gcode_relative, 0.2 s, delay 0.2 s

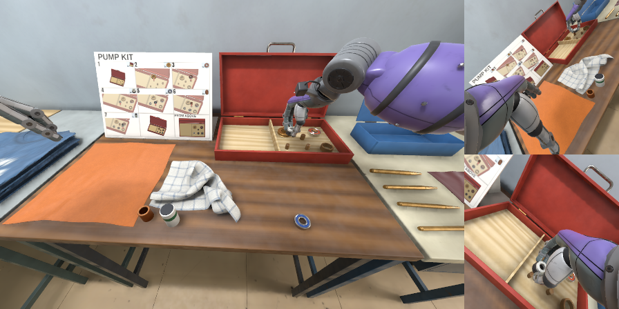R 637 -160 892, -1 0 -100, 98 17 -1, 21, tips 15 28 124, 24 64 125, 6 65 125, -10 43 56. L 378 369 994, 0 0 -100, -91 42 0, 96, tips 15 12 123, 21 -106 124, 4 -106 125, -13 -107 122. Base. Head 3 41. Camera 212 4 1154, 75 4 -66, 5 -100 0

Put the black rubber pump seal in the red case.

T1 G91 G1 X0.5 Y-0.5 Z-0.5 A0.0 B0.0 C0.0 S6.7
T1 M100 (thumb) -0.5 -6.5 1.6
T1 M100 (index) 1.0 3.6 0.8
T1 M100 (middle) 0.3 2.8 1.1
